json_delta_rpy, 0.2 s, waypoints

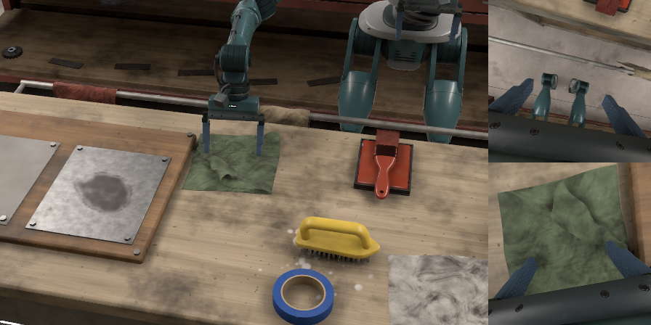R 687 -373 877, 38 4 -92, 12 -99 1, 109. L 415 25 1058, 0 0 -100, 0 -100 0, 110. Camera 1872 -56 1902, -73 -18 -66, -22 98 -2

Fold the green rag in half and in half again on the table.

{"right": {"position": {"x": 0.2, "y": 15.0, "z": -7.0}, "rotation": {"roll": -0.6, "pitch": -0.4, "yaw": -5.0}}, "left": {"position": {"x": 1.0, "y": -0.1, "z": -0.5}}}
